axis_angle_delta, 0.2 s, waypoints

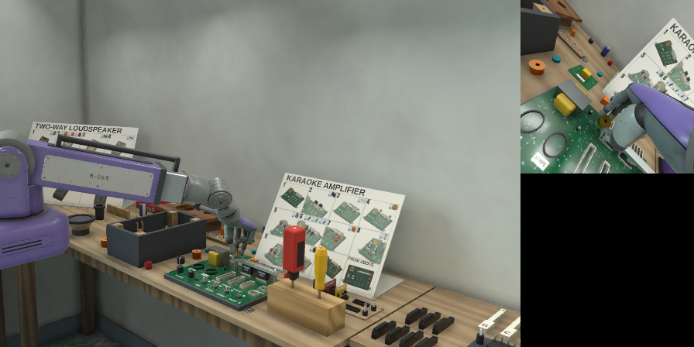R 613 -185 72, 0 1 -100, 98 17 0, 13, tips 6 33 120, 25 60 122, 5 62 123, -8 30 72, -16 31 63. Base. Camera -519 -1331 646, 72 67 -21, 69 -73 3

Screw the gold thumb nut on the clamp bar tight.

position: 0.0 0.0 0.1; rotation: -0.03 -0.01 -1.00 17.6; gripper: 0.0; thumb: 1.7 2.9 -1.3; index: -0.3 -1.2 -0.4; middle: 0.0 -1.6 -0.8; ring: 0.0 -0.1 -0.4; little: 0.1 -0.1 -0.3
